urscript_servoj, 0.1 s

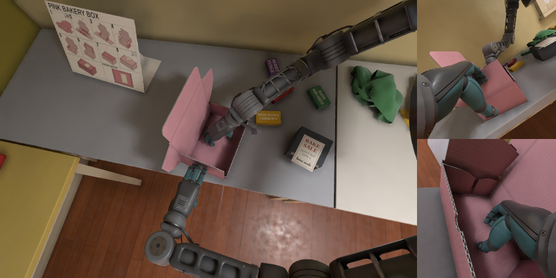R joints 35 4 -58 79 20 -60 19, 532 109 798, 0 0 -100, 79 62 0, 52, tips 15 13 125, 21 80 125, 4 80 125, -12 80 122. L joints 38 41 -30 57 120 -93 -97, 542 298 899, -2 -55 -83, 3 83 -55, 74, tips 15 -2 125, 21 -91 125, 4 -92 126, -13 -93 122. Torso joints 608. Base. Camera 441 335 1545, 18 -27 -95, -95 -31 -9
servoj([0.6147, 0.0711, -1.0049, 1.3741, 0.3457, -1.0466, 0.3320]) # right
rq_move(117) # right
set_thumb([0.015, 0.013, 0.125]) # right
set_index([0.021, 0.080, 0.125]) # right
set_middle([0.004, 0.080, 0.125]) # right
set_ring([-0.012, 0.080, 0.122]) # right
servoj([0.6677, 0.7243, -0.5314, 0.9883, 2.0945, -1.6172, -1.6915]) # left
rq_move(59) # left
set_thumb([0.015, -0.002, 0.125]) # left
set_index([0.021, -0.091, 0.125]) # left
set_middle([0.004, -0.092, 0.126]) # left
set_ring([-0.013, -0.093, 0.122]) # left
set_torso([0.608])
set_base([0.000, 0.000, 0.0000])

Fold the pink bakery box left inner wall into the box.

servoj([0.6091, 0.0737, -1.0069, 1.3725, 0.3408, -1.0372, 0.3341]) # right
rq_move(122) # right
set_thumb([0.016, 0.015, 0.125]) # right
set_index([0.021, 0.079, 0.125]) # right
servoj([0.6306, 0.6964, -0.5152, 1.0279, 2.1102, -1.5829, -1.6825]) # left
rq_move(53) # left
set_thumb([0.015, -0.001, 0.124]) # left
set_index([0.022, -0.092, 0.125]) # left
set_middle([0.004, -0.092, 0.125]) # left
set_ring([-0.013, -0.092, 0.122]) # left
set_base([0.000, 0.000, -0.0001])
